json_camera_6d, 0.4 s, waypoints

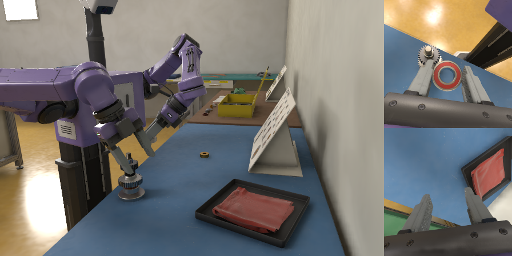R -129 78 730, 41 84 36, 69 -55 47, 58. L -142 24 965, -69 70 18, -2 -27 96, 50. Base. Camera 466, -2 -96 -27
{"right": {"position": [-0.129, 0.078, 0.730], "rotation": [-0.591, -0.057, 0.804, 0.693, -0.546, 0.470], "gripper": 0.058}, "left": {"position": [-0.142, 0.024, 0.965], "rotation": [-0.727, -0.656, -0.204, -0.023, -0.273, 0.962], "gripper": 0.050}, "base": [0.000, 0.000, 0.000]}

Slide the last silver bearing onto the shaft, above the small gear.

{"right": {"position": [-0.129, 0.078, 0.730], "rotation": [-0.591, -0.058, 0.804, 0.693, -0.547, 0.470], "gripper": 0.058}, "left": {"position": [-0.153, 0.045, 0.925], "rotation": [-0.725, -0.647, -0.234, -0.067, -0.272, 0.960], "gripper": 0.040}, "base": [0.000, 0.000, 0.000]}
